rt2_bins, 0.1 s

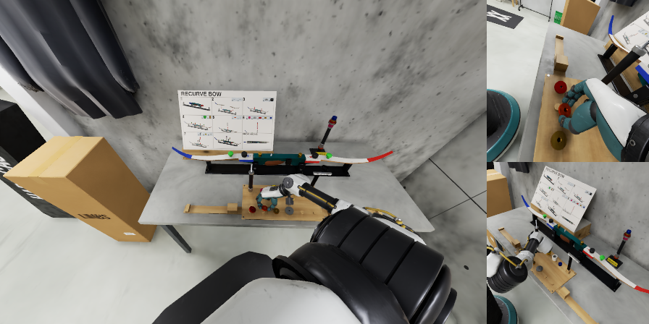R 311 -353 17, -12 25 -96, 85 53 4, 26, tips 15 26 124, 24 66 126, 6 68 125, -10 40 64, -21 39 58. Base. Head -34 47. Camera 56 -51 756, 56 -38 -73, -57 -82 0

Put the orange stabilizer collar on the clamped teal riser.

0 128 128 131 128 128 128 226 128 128 128 128 126 127 128 126 127 128 128 127 128 128 128 128 128 128 128 128
